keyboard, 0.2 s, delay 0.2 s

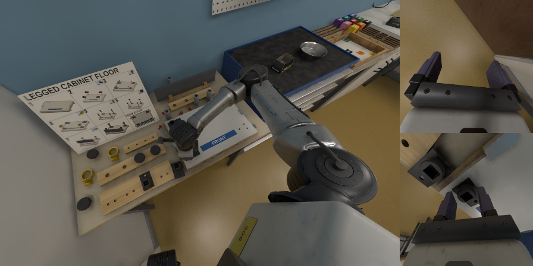R -54 563 203, 0 100 0, -3 0 100, 46. L -163 1075 -398, -3 84 -54, -92 19 34, 94. Base. Head -51 62. Camera 1468, 0 88 47, 100 0 0

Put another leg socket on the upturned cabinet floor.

R> a5 r2 s4 i1 q18
